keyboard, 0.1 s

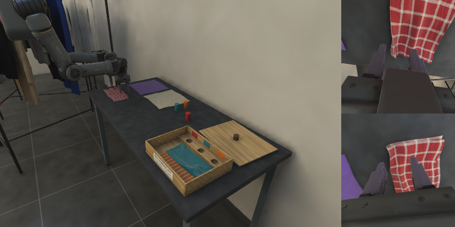R -336 594 1410, 1 100 0, -83 1 -55, 46. L -437 593 1558, 0 100 0, -83 0 -55, 46. Base. Camera 1402, 0 48 88, 100 -1 0

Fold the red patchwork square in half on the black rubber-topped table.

R> a7 f3 s4 L> a7 f3 s4 i1 l1
